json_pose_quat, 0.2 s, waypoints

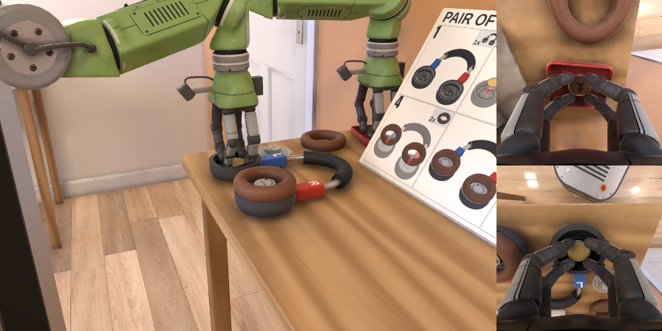R 367 37 35, 0 0 -100, -39 92 0, 14, tips 19 -14 145, 18 15 146, -18 13 145, -18 -16 146. L 648 204 26, 0 1 -100, -25 97 1, 13, tips 19 14 145, 18 -15 145, -18 -14 145, -18 16 146. Base. Camera 426 -704 317, -5 93 -38, 100 4 -3
{"right": {"position": [0.367, 0.037, 0.035], "rotation": [0.003, -0.199, 0.980, 0.001], "gripper": 0.014, "thumb": [0.019, -0.014, 0.145], "index": [0.018, 0.015, 0.146], "middle": [-0.018, 0.013, 0.145], "ring": [-0.018, -0.016, 0.146]}, "left": {"position": [0.648, 0.204, 0.026], "rotation": [0.001, -0.126, 0.992, 0.004], "gripper": 0.013, "thumb": [0.019, 0.014, 0.145], "index": [0.018, -0.015, 0.145], "middle": [-0.018, -0.014, 0.145], "ring": [-0.018, 0.016, 0.146]}, "base": [0.000, 0.000, 0.000]}

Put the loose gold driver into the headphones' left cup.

{"right": {"position": [0.366, 0.036, 0.031], "rotation": [0.001, -0.198, 0.980, 0.001], "gripper": 0.022, "thumb": [0.018, -0.020, 0.147], "index": [0.018, 0.020, 0.146], "middle": [-0.018, 0.020, 0.147], "ring": [-0.018, -0.020, 0.146]}, "left": {"position": [0.648, 0.204, 0.025], "gripper": 0.032, "thumb": [0.018, 0.025, 0.146], "index": [0.018, -0.025, 0.147], "middle": [-0.018, -0.025, 0.146], "ring": [-0.018, 0.025, 0.146]}}
